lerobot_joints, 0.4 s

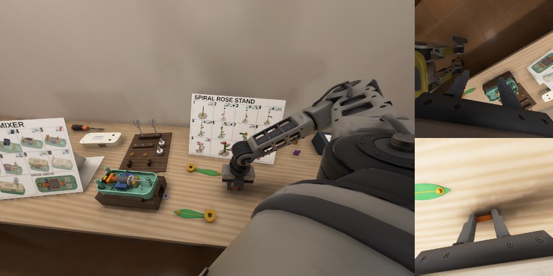R joints 73 80 -119 126 -124 57 -79, 255 -321 16, 0 0 -100, -68 -73 0, 33. L joints -24 136 41 124 -50 74 -36, 330 200 344, 0 0 -100, 100 0 0, 60. Torso joints 466. Base. Head -40 42. Camera 104 -53 546, 57 -47 -67, -64 -77 0
{"right_j1.pos": 73.4, "right_j2.pos": 79.6, "right_j3.pos": -119.2, "right_j4.pos": 126.4, "right_j5.pos": -123.6, "right_j6.pos": 57.1, "right_j7.pos": -79.2, "right_grip.pos": 30, "left_j1.pos": -23.7, "left_j2.pos": 136.4, "left_j3.pos": 41.1, "left_j4.pos": 123.8, "left_j5.pos": -50.3, "left_j6.pos": 74.0, "left_j7.pos": -35.8, "left_grip.pos": 54, "t1.pos": 466.4, "forward.pos": 0.0, "left.pos": 0.0, "turn_left.pos": 0.0, "pan.pos": -39.6, "tilt.pos": 42.1}

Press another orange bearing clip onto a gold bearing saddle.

{"right_j1.pos": 78.3, "right_j2.pos": 84.8, "right_j3.pos": -114.7, "right_j4.pos": 132.7, "right_j5.pos": -117.2, "right_j6.pos": 64.9, "right_j7.pos": -82.3, "right_grip.pos": 21, "left_j1.pos": -23.7, "left_j2.pos": 136.4, "left_j3.pos": 41.1, "left_j4.pos": 123.8, "left_j5.pos": -50.3, "left_j6.pos": 74.0, "left_j7.pos": -35.9, "left_grip.pos": 54, "t1.pos": 466.4, "forward.pos": 0.0, "left.pos": 0.0, "turn_left.pos": 0.0, "pan.pos": -39.5, "tilt.pos": 42.1}
